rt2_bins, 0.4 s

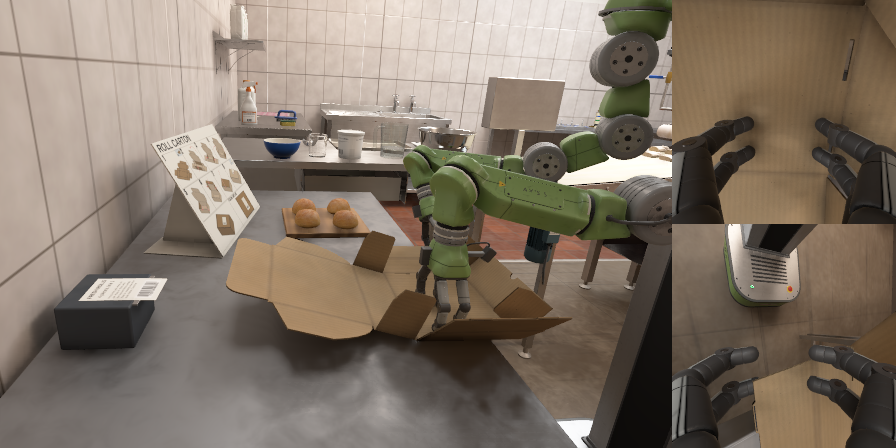R 405 -264 -17, -18 50 -84, 7 86 50, 48, tips 18 -32 131, 18 32 131, -18 32 131, -18 -32 130. L 542 62 -6, 1 0 -100, 0 100 0, 66, tips 19 41 143, 18 -41 143, -18 -41 143, -18 41 143. Base. Camera 846 730 404, -14 -93 -33, -99 13 5

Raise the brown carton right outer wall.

0 128 145 166 76 124 133 157 128 128 128 128 128 128 128 128 128 128 128 128 128 128 128 128 128 128 116 128 128 127 128 128 128 128 128 128 128 128 128 128 128 128
